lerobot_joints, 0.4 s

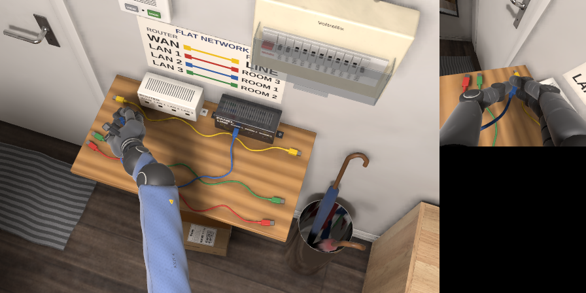R joints -14 52 4 110 -36 -15 114, 703 -470 111, 74 34 -58, 62 -69 38, 0, tips 0 -12 176, 15 2 175, -15 16 179. Torso joints 922. Base. Camera 34 -766 1432, 40 0 -91, 0 -100 0
{"j1.pos": -14.4, "j2.pos": 51.8, "j3.pos": 3.9, "j4.pos": 110.4, "j5.pos": -36.0, "j6.pos": -15.2, "j7.pos": 114.3, "grip.pos": 0, "thumb_x.pos": 0.0, "thumb_y.pos": -12.3, "thumb_z.pos": 175.8, "index_x.pos": 15.2, "index_y.pos": 1.9, "index_z.pos": 174.6, "middle_x.pos": -15.2, "middle_y.pos": 15.7, "middle_z.pos": 179.0, "t1.pos": 922.0, "forward.pos": 0.0, "left.pos": 0.0, "turn_left.pos": 0.0}

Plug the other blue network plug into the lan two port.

{"j1.pos": -19.4, "j2.pos": 46.8, "j3.pos": 7.3, "j4.pos": 115.5, "j5.pos": -26.2, "j6.pos": -31.0, "j7.pos": 115.2, "grip.pos": 0, "thumb_x.pos": 0.0, "thumb_y.pos": -2.5, "thumb_z.pos": 171.3, "index_x.pos": 15.2, "index_y.pos": 0.9, "index_z.pos": 174.1, "middle_x.pos": -15.2, "middle_y.pos": 0.2, "middle_z.pos": 173.0, "t1.pos": 922.4, "forward.pos": 0.0, "left.pos": 0.0, "turn_left.pos": 0.0}
